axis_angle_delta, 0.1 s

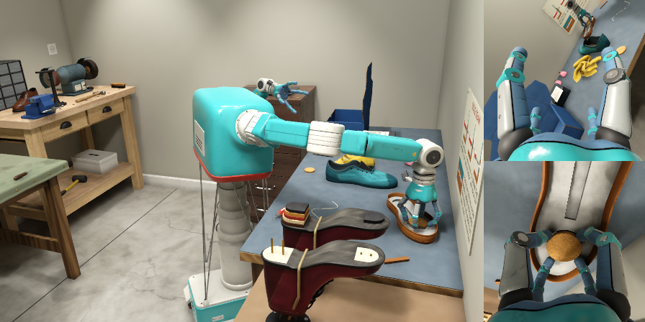R 403 -659 31, -2 0 -100, 63 -78 -1, 53, tips 0 -33 123, 33 0 123, 0 33 123, -33 0 123. L 374 173 245, 33 -93 -16, -94 -31 -11, 126, tips 0 73 123, 73 0 123, 0 -73 123, -73 0 123. Base. Camera -372 -1543 668, 25 90 -36, 96 -29 -6

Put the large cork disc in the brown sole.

right position: 0.1 0.0 -0.3; gripper: 4.9; thumb: 0.0 0.1 0.0; index: -0.2 0.0 0.0; middle: 0.0 -0.2 -0.1; ring: 0.2 0.0 0.0
left position: 0.0 0.0 0.0
base: 0.0 0.0 0.0
